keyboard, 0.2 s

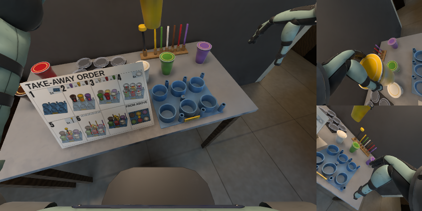R 285 206 315, 0 100 0, -25 0 97, 81, tips 13 -10 103, 18 89 104, 3 89 105. L -21 141 536, 0 100 0, -39 0 -92, 81, tips 11 4 104, 18 -90 102, 2 -88 104. Base. Head 0 52. Camera 583, 0 83 55, 100 0 0

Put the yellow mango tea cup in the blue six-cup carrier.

L> x15 B 0 0 0.1
